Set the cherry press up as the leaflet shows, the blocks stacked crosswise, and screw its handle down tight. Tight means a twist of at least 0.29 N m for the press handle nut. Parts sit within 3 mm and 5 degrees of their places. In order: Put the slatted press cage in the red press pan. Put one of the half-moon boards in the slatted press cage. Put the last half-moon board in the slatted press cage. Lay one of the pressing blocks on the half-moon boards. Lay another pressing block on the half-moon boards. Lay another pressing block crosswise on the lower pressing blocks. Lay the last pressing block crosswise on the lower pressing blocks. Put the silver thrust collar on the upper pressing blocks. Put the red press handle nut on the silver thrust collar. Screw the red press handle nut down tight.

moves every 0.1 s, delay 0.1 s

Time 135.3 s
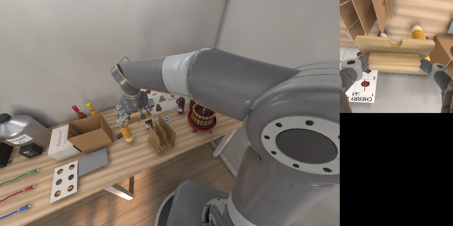C549 R463619354488596523410499456083t500442676i530596676m500549678r470595676e537525269

R546498528
R545500527
R546502527
R546502527
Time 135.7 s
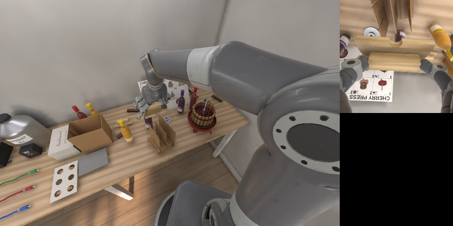C549 R483619366488596523410499456083t500442676i530596676m500549678r470595676e541525269

R545502527
R545502527
R545502527
R546502527
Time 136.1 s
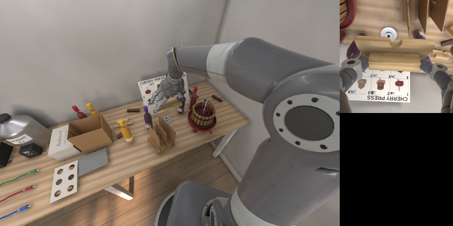C549 R503620378488597523410499456083t500443676i530596676m500549678r470595676e545526273

R546502527
R546503527
R545502528
R546502528
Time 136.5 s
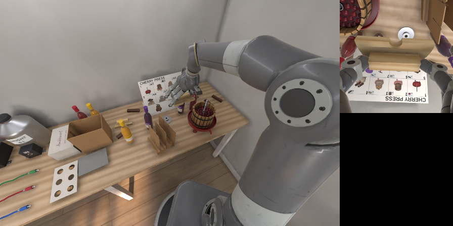C549 R523621390488597523410499456083t500443676i530596676m500549678r470595676e551529281

R546502527
R546503527
R545506526
R543510525
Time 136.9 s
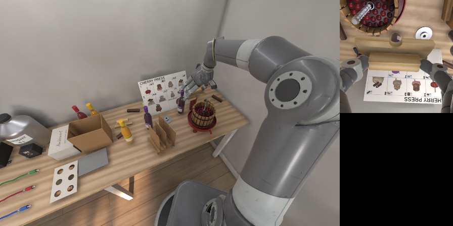C549 R544623402488597523410499456083t500443676i530596676m500549678r470595676e558534290

R535518521
R526528516
R515536507
R507539499
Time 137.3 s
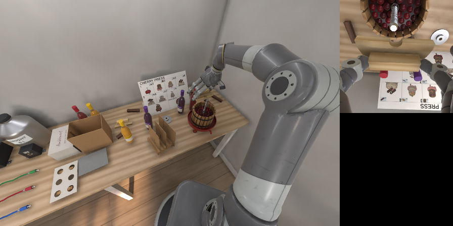C549 R556637409488597523410499457083t500443676i530596676m500549678r470595676e564540298

R503534493
R503527491
R503520493
R501514495
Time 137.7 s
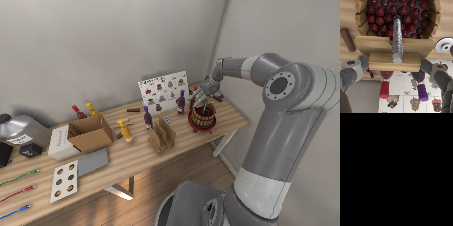C549 R557647406488596523410499457083t500443676i530596676m500549678r470595676e566541300

R500507498
R500502499
hold
hold
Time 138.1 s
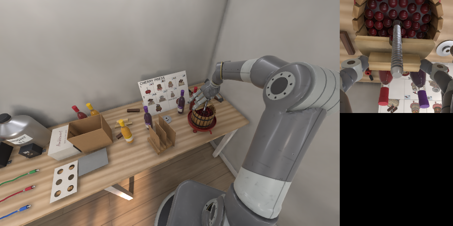C549 R557649406488596523410499457083t500443676i530596676m500549678r470595676e567541300

hold
R500501499
R500503497499500500500
R500504496
R500504496499499500500
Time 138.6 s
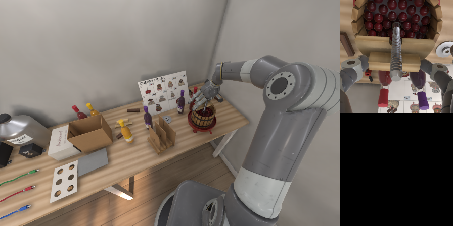C549 R557651405488597522410499457083t500443676i530596676m500549678r470595676e567541300

R500504497
R500504499
R500504500
R500505500
